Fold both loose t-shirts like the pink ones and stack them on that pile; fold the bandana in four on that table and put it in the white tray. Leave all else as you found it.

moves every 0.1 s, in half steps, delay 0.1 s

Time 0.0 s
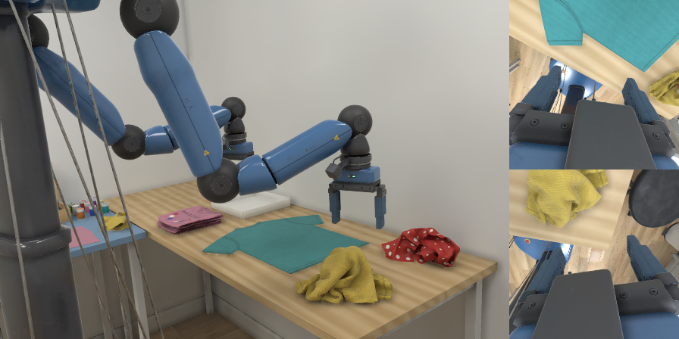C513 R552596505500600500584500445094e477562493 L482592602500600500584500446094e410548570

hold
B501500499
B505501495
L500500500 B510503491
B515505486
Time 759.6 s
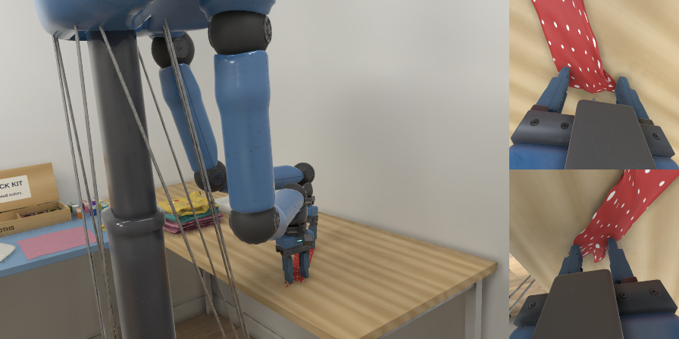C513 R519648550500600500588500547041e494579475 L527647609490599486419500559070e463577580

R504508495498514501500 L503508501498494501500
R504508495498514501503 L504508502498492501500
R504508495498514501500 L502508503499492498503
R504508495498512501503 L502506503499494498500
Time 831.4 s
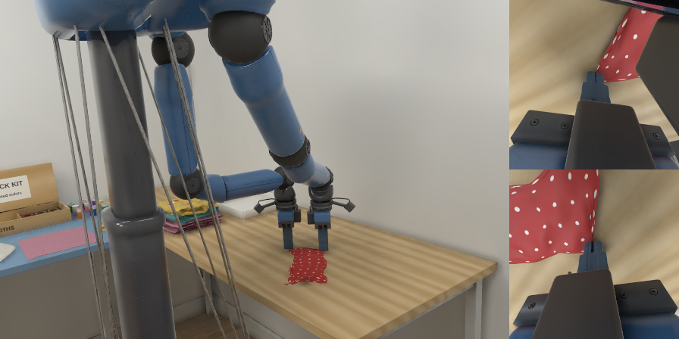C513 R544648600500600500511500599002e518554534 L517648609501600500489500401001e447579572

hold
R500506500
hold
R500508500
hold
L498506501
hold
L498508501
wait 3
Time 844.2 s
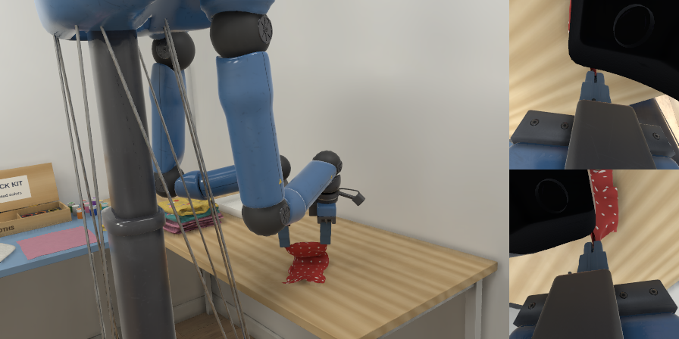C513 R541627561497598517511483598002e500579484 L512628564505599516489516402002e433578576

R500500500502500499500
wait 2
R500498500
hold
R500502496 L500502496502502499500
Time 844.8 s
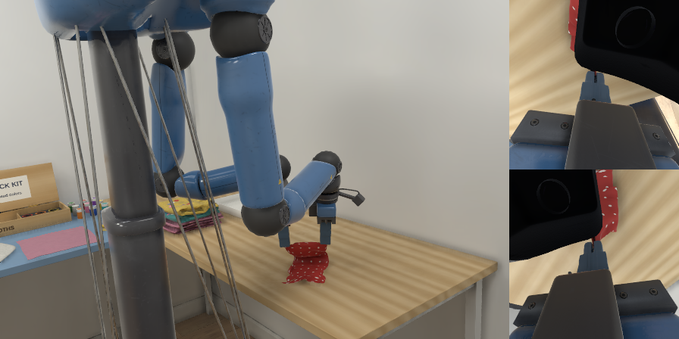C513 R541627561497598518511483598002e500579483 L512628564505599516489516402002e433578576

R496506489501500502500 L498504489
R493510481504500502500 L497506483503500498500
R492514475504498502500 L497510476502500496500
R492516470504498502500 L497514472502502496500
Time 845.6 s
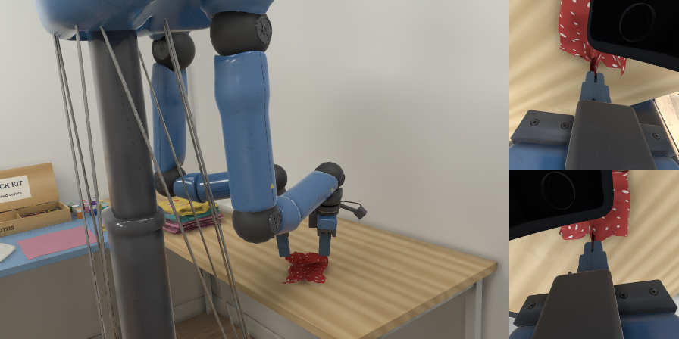C513 R538633552493597522510479597002e495579475 L512633556509598520489521403002e434578578

R497526476 L496526477500500500500
R497528479 L497528479
R497530483502500499500 L497530483
R497530488 L497530488
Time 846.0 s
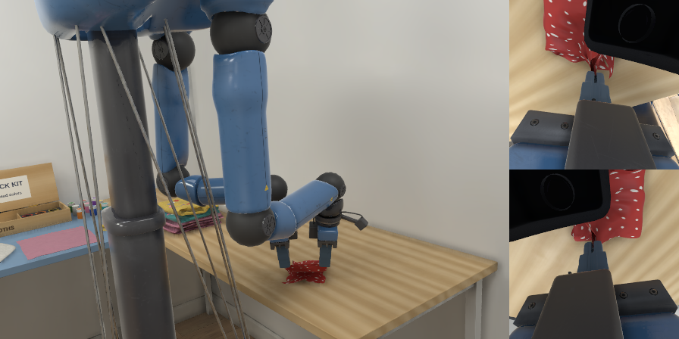C513 R538639547493597522510479597002e492579472 L511639550509598520489521403002e436578578

R498528492 L499528491
R500522496 L500522496
R501516497 L499516498
R499510498 L499510498
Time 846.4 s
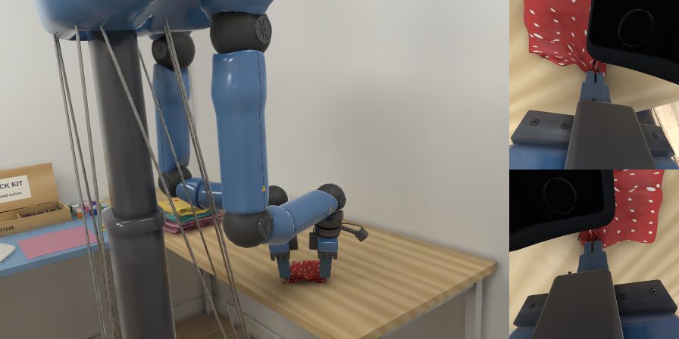C513 R537645545494597522510478597002e491579470 L511645548509598520489521403002e438579578

hold
L500500500
hold
hold
hold
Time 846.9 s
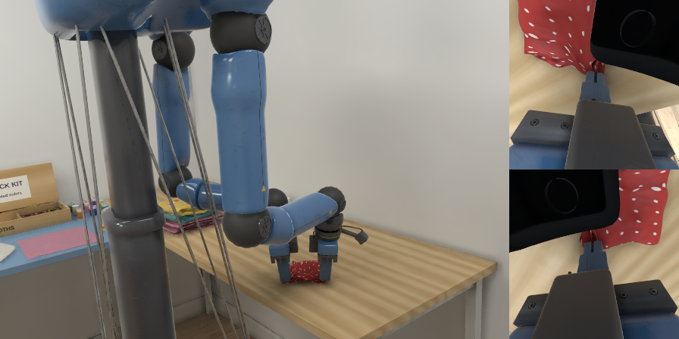C513 R537646545494597522510478597002e490579470 L511646548509598520489521403002e438579577

hold
hold
R500500500
R500500500500500500508 L500500500500500500508
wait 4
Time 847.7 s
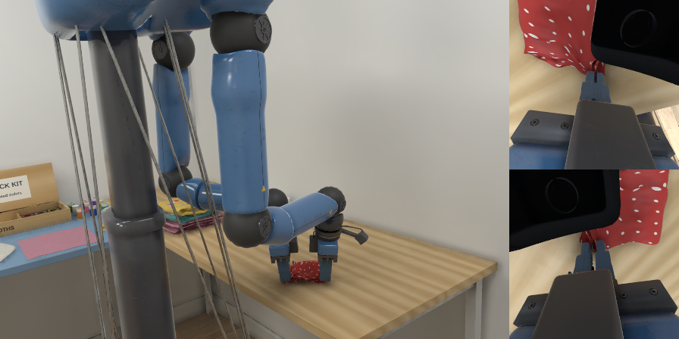C513 R537646545494597522510478597010e491579470 L511646548509598520489521403002e438579577

hold
R499500498500500500504 L499498498500500500504
R500500496 L499498494
R498498489498500501505 L498498489500500500505
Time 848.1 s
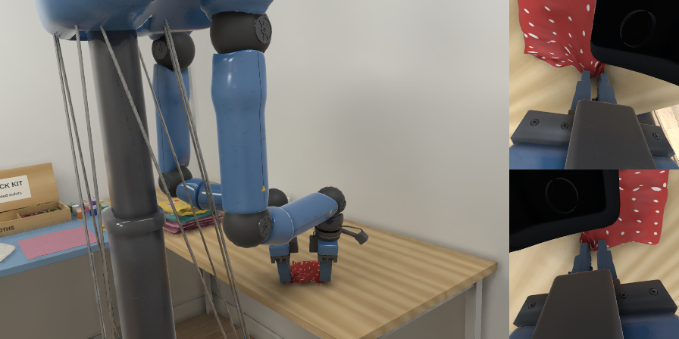C513 R537646545494597522510478597014e490579470 L511646548509598520489521403014e438579577

R498496485 L498498485
R499494482496500500500 L499496482497500499500
R499492482493502500500 L499492482493500500500
R499490487493502500503 L497488488492500498500
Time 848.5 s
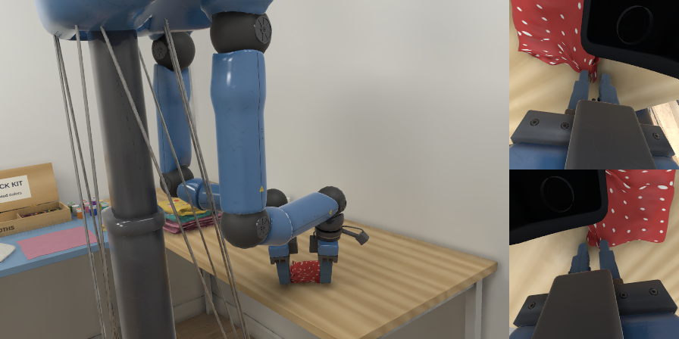C513 R537645542493598520510480597019e489579469 L510646545509598519489520403019e439579577

R498488492494500501500 L499486494493500500500
R498486497494500501500 L501486497494500501504
R500484500494500501500 L501484497496500500500
R499482498494500501500 L499482498495500499505
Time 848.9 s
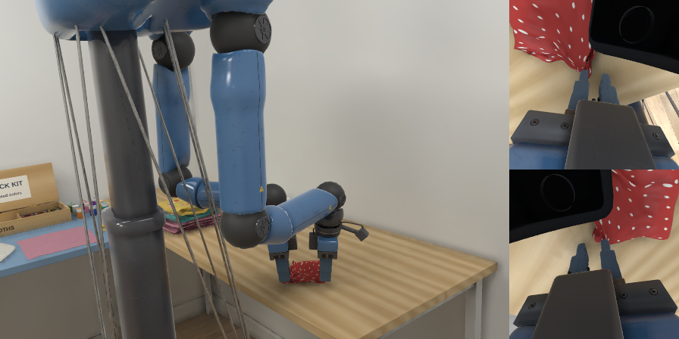C513 R536643540493599516511485598022e490579469 L510643543509599514489515402019e438579578

R499482498496500500500 L499482498
R500484500496500500503 L500484500497500499500
R500488500 L500488500497500499500
R500492500 L500492500
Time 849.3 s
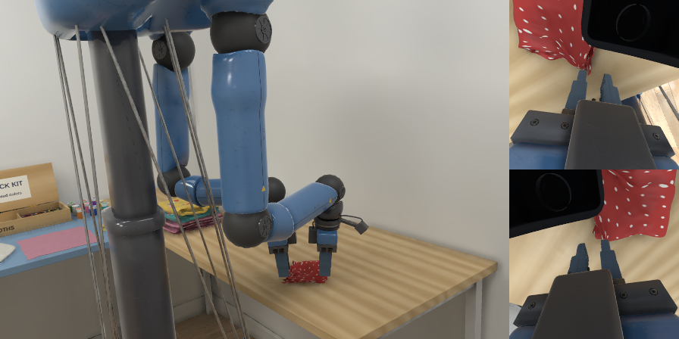C513 R536639539493599512512489599022e491579470 L510639543510599511489512401024e436578578

hold
hold
hold
hold
R502498496498506501500 L500500507500506500500
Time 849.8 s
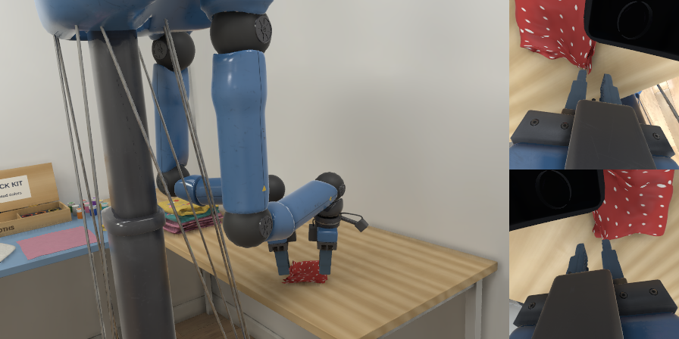C513 R536638539492599511512489599025e491579470 L510638542510599510489511401024e436578579

R504496495498514501500 L500498516499516503500
R506496494498524501500 L498496524499524503500
R504496491497530499500 L499494531499530503500
R502494492497532499500 L500494532500534504500
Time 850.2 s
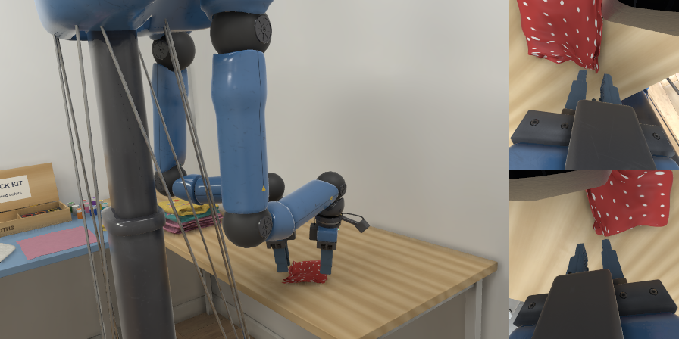C513 R537638538493599511525491596025e490579470 L510638547510599508475510404024e434578579

R502494492497532499500 L501496534502534503500
R502496492497532502500 L505496532501534502500
R500498496497532502500 L507496528501534502500
R498498497496532500500 L511498526502534503500
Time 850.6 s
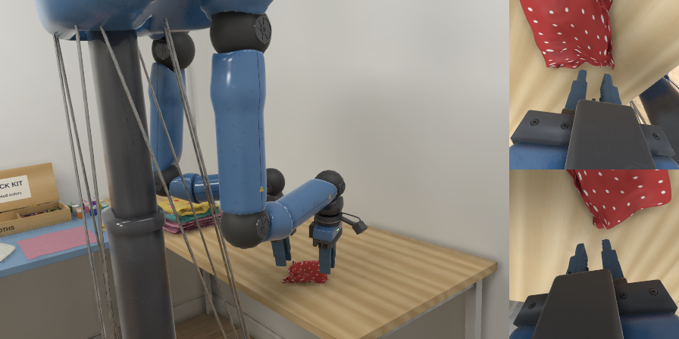C513 R538636536495599510548493588025e489579469 L511637554509599506450510414024e431578578

R497498495496532500510 L513500525500534504507
R495500496498532501500 L514500524499534503500
R492500498498532501520 L517500525501534502513
R487500498496532500500 L519500524502534503500
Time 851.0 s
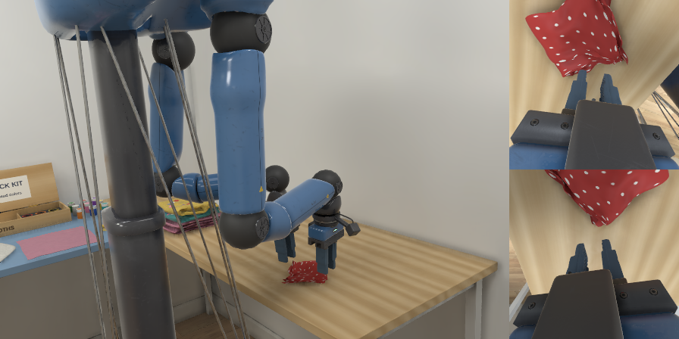C513 R537636536497600509568496573025e489579468 L514637559508600503429508430024e431578576

R486502499496532500530 L519500524502534503519
R484502500498532501500 L521500524499534503500
R485502502498532501515 L523502523499534503506
R483502503497532502500 L521502520502534503500
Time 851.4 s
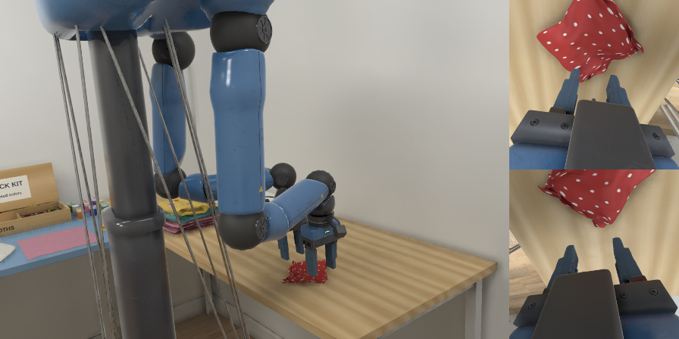C513 R534637536499600507584497554061e488579466 L518637565506600501413506450048e435578573

R484502505496532500503 L522500517502534503500
R486502508497532499500 L522502517499534503500
R487500510498532501500 L521502516499534503500
R488500512497532502500 L519502512502534503500
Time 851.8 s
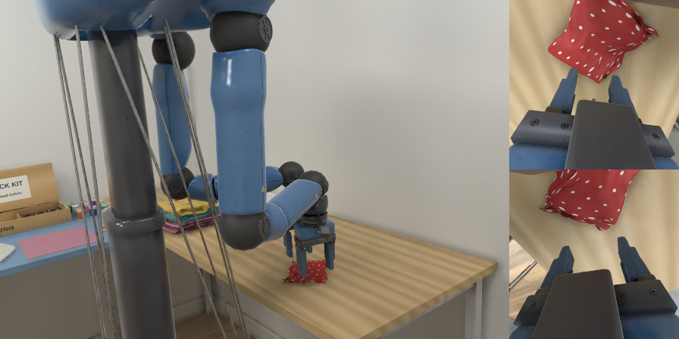C513 R530637537500600504595498531068e489579466 L523637569504600500403504475049e440579572

R488502514497532502500 L521500508502534503500
R485502518498532501500 L520502507501534502500
R484502521498532501500 L521500504499534503500
R485502518497528502500 L520500502499530503500
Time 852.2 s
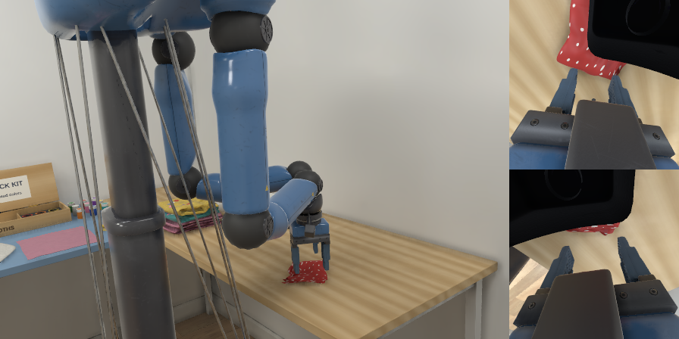C513 R527638540500600502600500507068e491579468 L528638571502600500400502501049e446579572

R487500517498524501500 L519500500501526502500
R489500513498520501500 L512502500501520502500
R493500509498514501500 L509500499501514502500
R496500505
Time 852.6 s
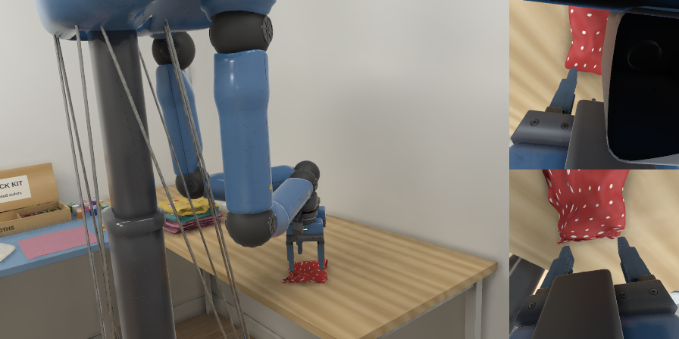C513 R525638544500600500599501489068e492579470 L531638571500600500402500519049e451579572

hold
hold
hold
R500504500 L500504500
R500510500500502500500 L503510501
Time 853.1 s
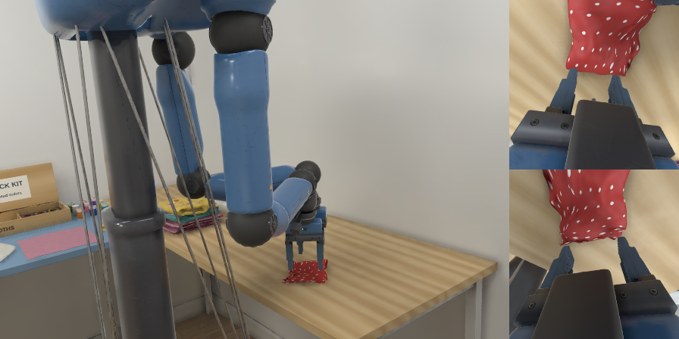C513 R524638544499600500599501488068e493579471 L531638571500600501402500521049e452579572

R503516501 L504516500499498498500
R504518502499502498503 L503520498
R501520502499504498500 L502520499
R498520501 L502520499
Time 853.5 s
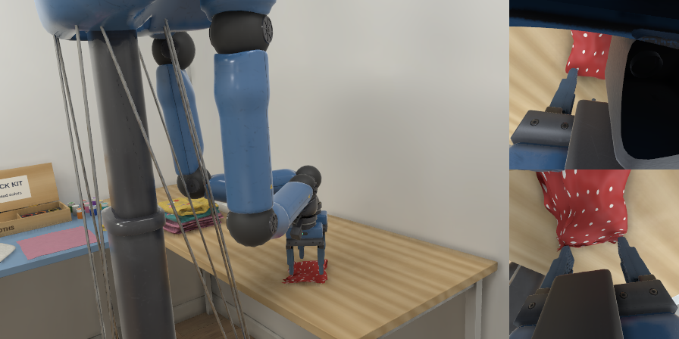C513 R525642544500600500599500486068e493579471 L532642571500600500402500520049e452579572

R500520500 L502518499498498501500
R500516500 L500516500
R500512500 L500512500500500500497
R501508502 L500508500500500500496
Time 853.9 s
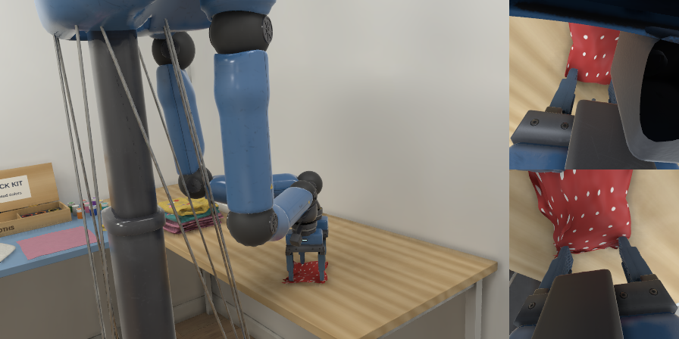C513 R525646544500600500599500485071e493579472 L532646571500600499402500519049e453579572

L500504500500500500509
R500500500502500499497
R499500498502500499508
hold
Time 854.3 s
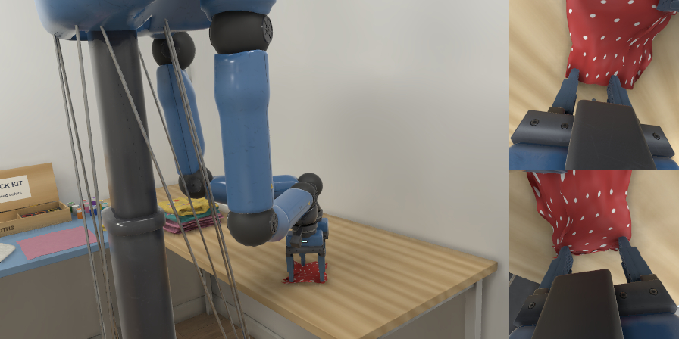C513 R525647545500600500599500485071e493579472 L532647571500600500402500519045e453579572

hold
hold
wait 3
R500504500 L500504500
R499512503 L500512500
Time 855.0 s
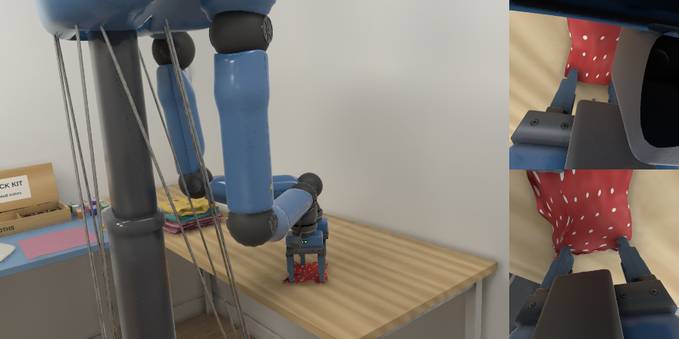C513 R525647544501600500599500485069e493579471 L532647571500600500402500519048e453579572

R499516503 L500514500
R500514500 L500510500
L500512500500500500500
hold
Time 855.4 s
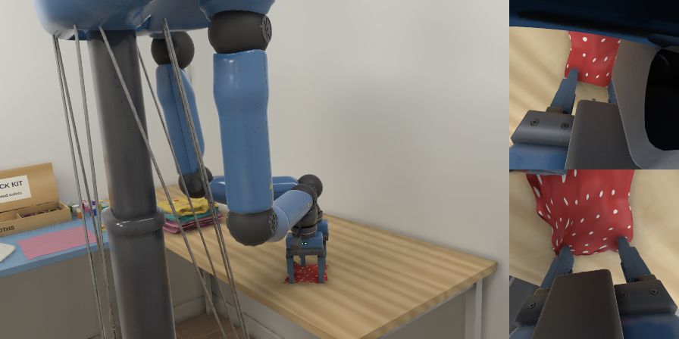C513 R525648545500600501599500486069e493579472 L533648571500600500402500519048e454579572

L498514501
R499512498
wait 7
L498514501501500502500
R501514497498500501503
hold
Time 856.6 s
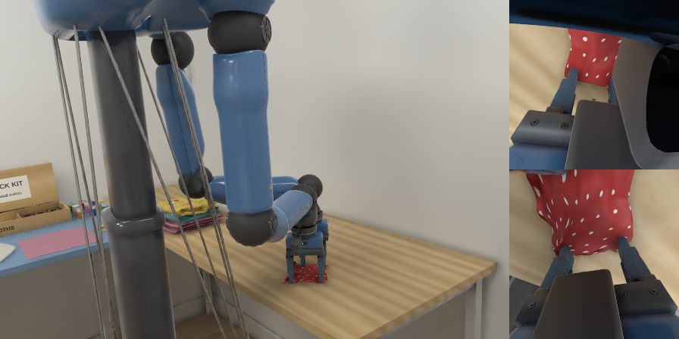C513 R525648545500600501599500485069e493579472 L533648571500600500402500519048e454579572

R499514498497500499504 L497514502499500503505
L496514505
R501514497498502501504 L496516505501500502507
L494516506
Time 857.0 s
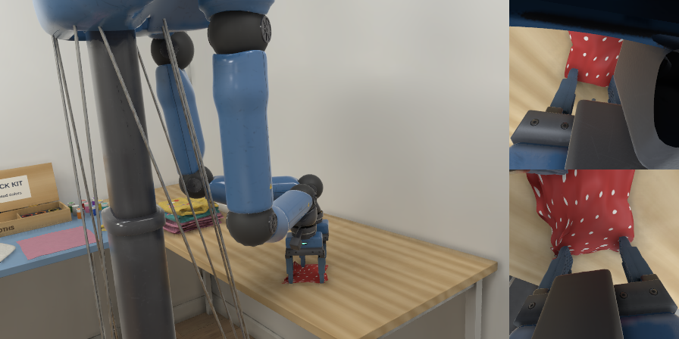C513 R525648545500600501599500486072e493579472 L533648571500600500402500519048e454579572

R500514496497500499503 L494516506501500502504
L494516506
R499514494498500501504 L493516509501500502505
R499516494
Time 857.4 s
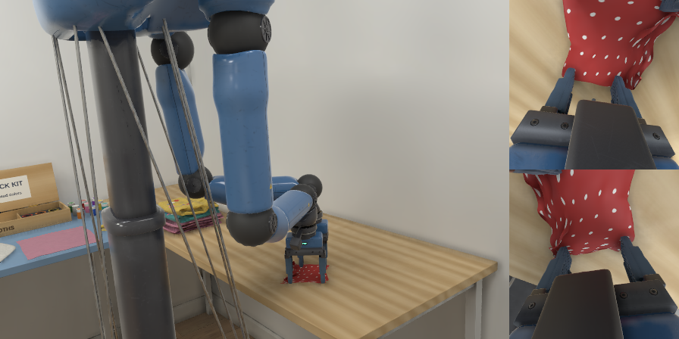C513 R525648545500600501599500485076e493579472 L532648571500600500402500520056e453579572

R499516494497500499503 L493516509501498502504
L493516509
R499514494496500500503 L493516509501500502500
L493516509
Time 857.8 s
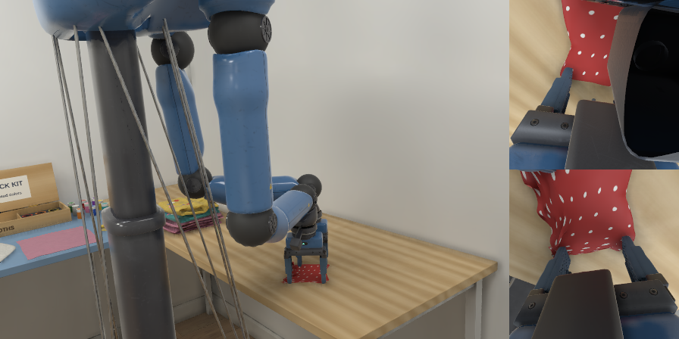C513 R525648545500600502599500485080e493579472 L532648572500600499402500519063e453579572

R499516494
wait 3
L492518507502500503500
L492518507502500503503
L493516509
L493516509502500503505
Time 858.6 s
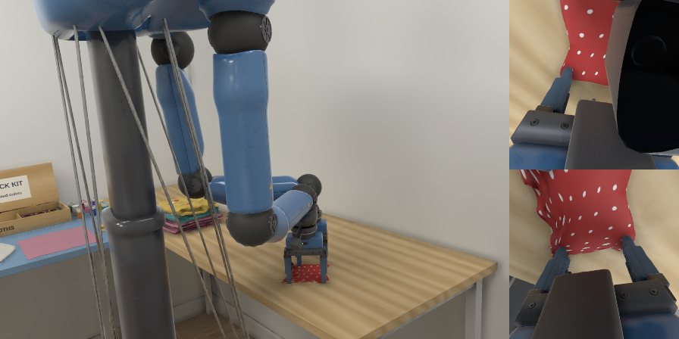C513 R525648545500600501599500485082e493579472 L532648572500600499402500520063e453579572

R499516491 L492518510
L493518511502498503508
L494518510
L494516510504498502503
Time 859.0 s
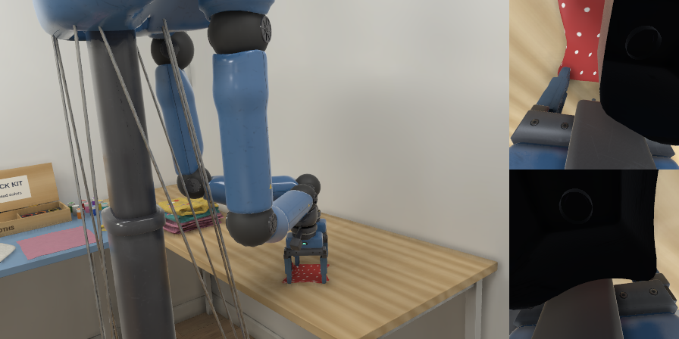C513 R525648545500600501599500485082e493579472 L531648573500600499402500520070e452579572

R498516489 L495516512
L495516512503500505504
L495518512
R498518489 L495516512504498502503
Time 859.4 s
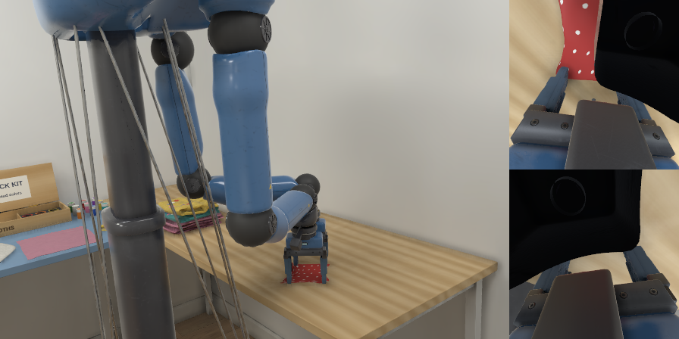C513 R525648545500600502599500485082e493579472 L531648573500600499402500520076e452579572

hold
L497516511
R497516488
L494518510
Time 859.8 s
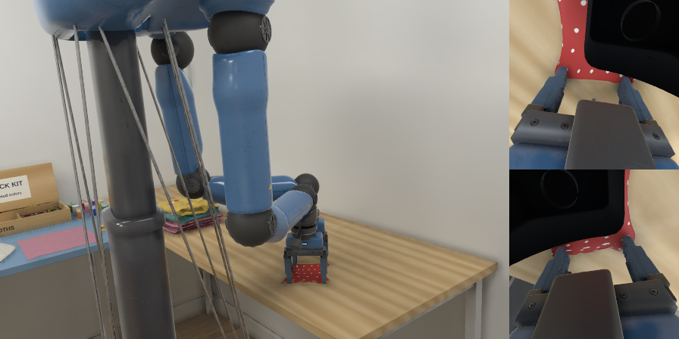C513 R525648545500600502599500485082e493579471 L531648574500600499402500520078e452579572

hold
L496518509503498505503
L496518509503498505503
L496518509504498502503
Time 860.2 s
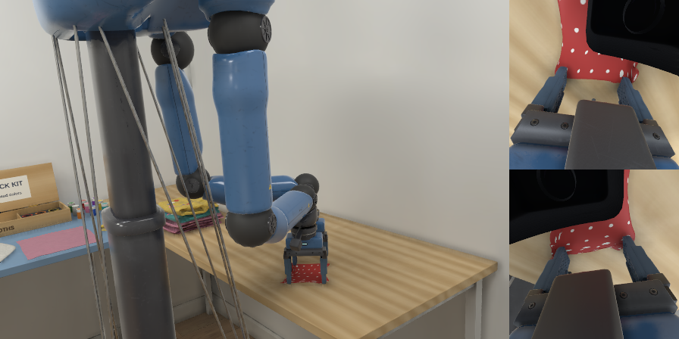C513 R525648544500600502599500485082e493579471 L531648574500600498402500520078e452579572

L496516509505498504503
hold
hold
L497516506502498503497
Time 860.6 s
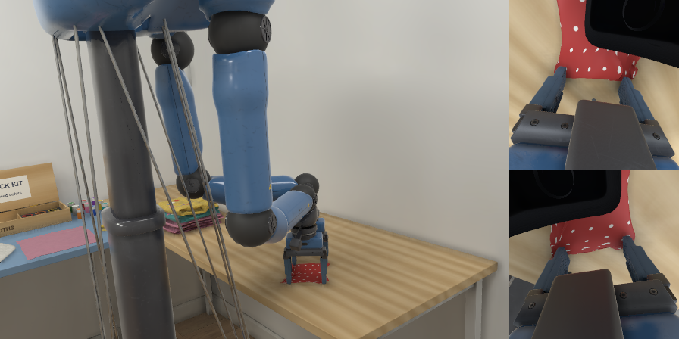C513 R525648544500600502599500485082e493579471 L530648575500600499402500520081e452579572

L497516506503498505500
hold
hold
L501502502500500500500
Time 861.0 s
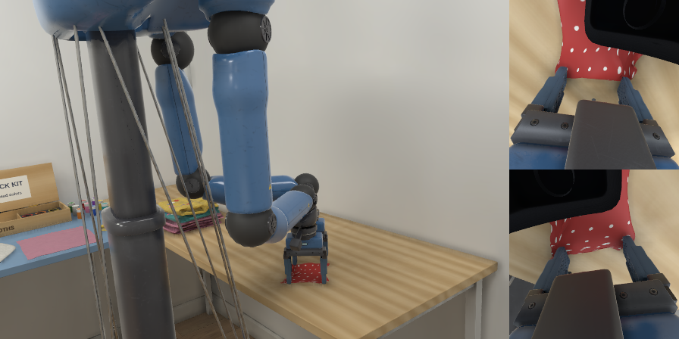C513 R525648544500600502599500485082e493579471 L531648575500600498402501520078e452579572

L499502503501498502500
L497502506505496504500
L496492505505498504500
L497482502502500503494
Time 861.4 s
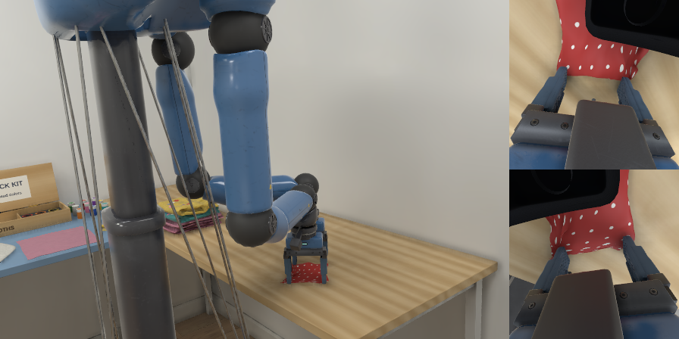C513 R525648544500600501599500485082e493579471 L530648575500600499402500520078e451579572

L501480497501498502496
L504482495501494502489
L506486490503492501500
L505490485503490501489
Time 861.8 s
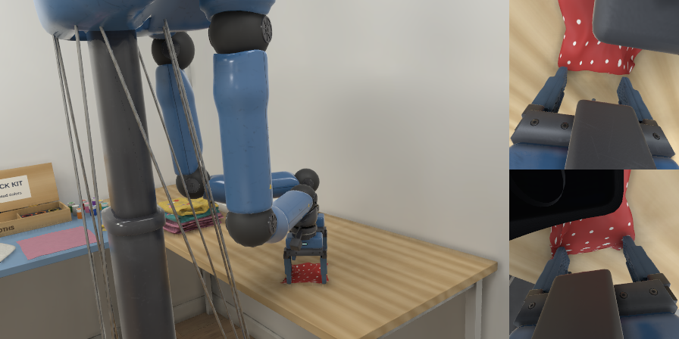C513 R525648544500600501599500485082e493579471 L530644575498600500402498517074e452579572

L505494485500492500500
L506496487500496500500
hold
hold
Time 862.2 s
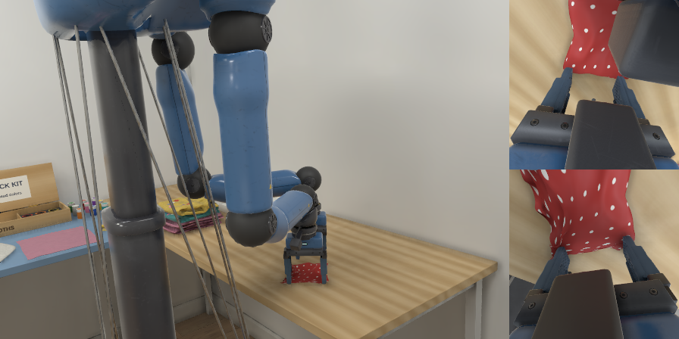C513 R525648544500600501599500485082e493579471 L531642572498600501401498512063e452579572

hold
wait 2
L503502501
hold
hold
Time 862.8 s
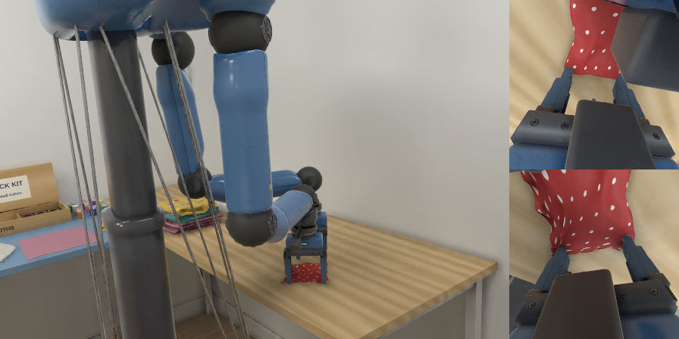C513 R525648544500600501599500485082e493579471 L531642572498600501401498512063e453579572

hold
L501504497500498500500
L500506496499498498503
L501510495
L502514496498498497500
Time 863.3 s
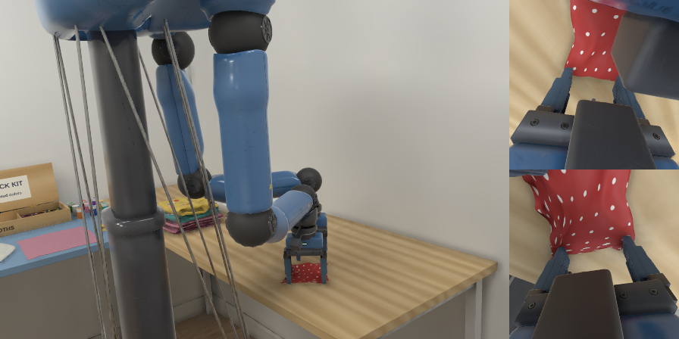C513 R525648544500600501599500485082e493579471 L531643571499600501401499511064e453579572

L503514498
L500512500
L502508499
L500506500
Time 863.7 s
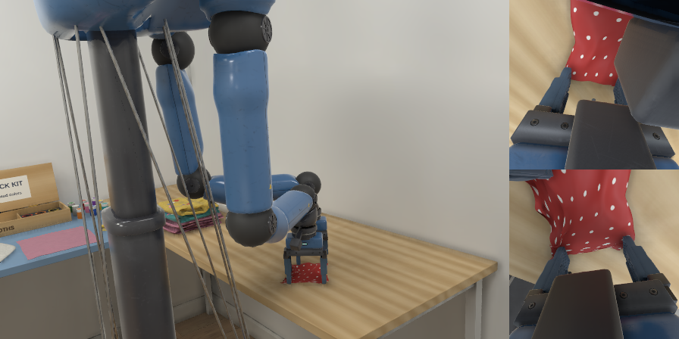C513 R525648544500600501599500485082e493579471 L531646571500600500401500510066e452579572

L502504499
hold
hold
hold
R499518491 L500506500
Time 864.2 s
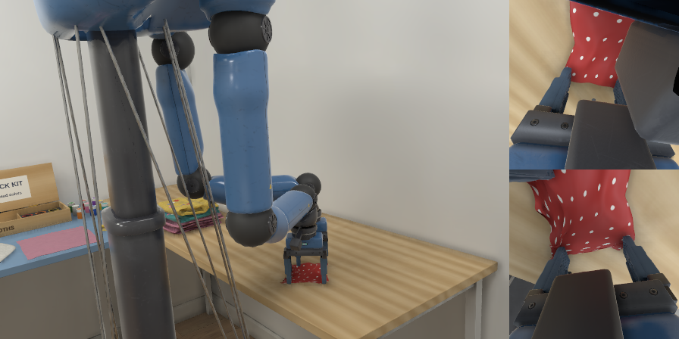C513 R525648544500600501599500485082e493579471 L532647571500600500401500510066e452579572

R499522491 L500514500
R499524491497500499500 L501518502500500500497
L501516502501500502509
L501518502
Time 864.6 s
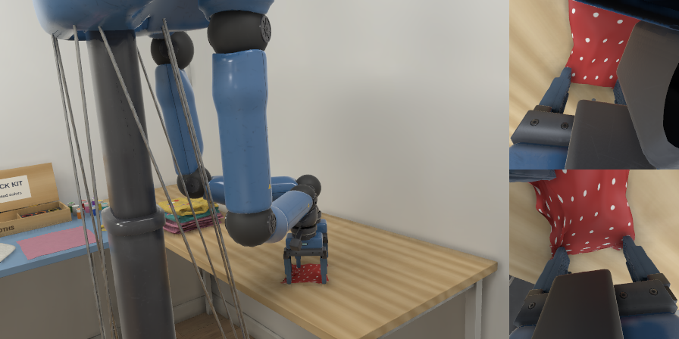C513 R525648544500600502599500485082e493579471 L532648571500600500401500510066e453579572

L501520502
R499526491 L498522501
L498522501
hold
hold
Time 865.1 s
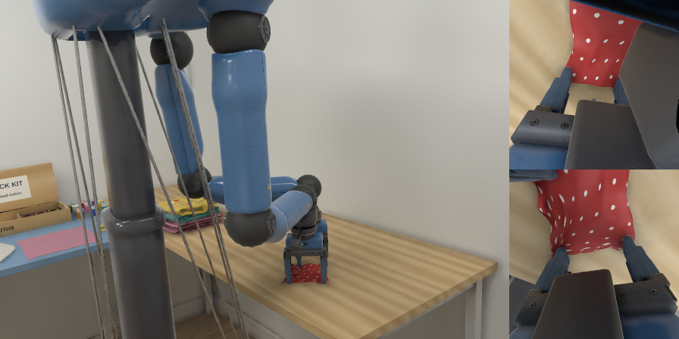C513 R525648544500600502599500485082e493579471 L532648571500600500401500510064e453579572

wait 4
L498522501498500501503
R498524489 L499524503498500501503
L498524504500500500505
L497522506
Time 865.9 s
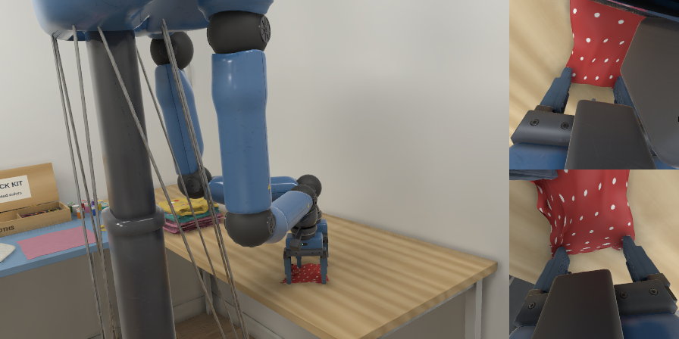C513 R525648544500600502599500485082e493579471 L532648571500600500401500510066e453579572

R500526488 L495522508501500502505
L493524509
R499526487 L492524510500500500508
L492524510
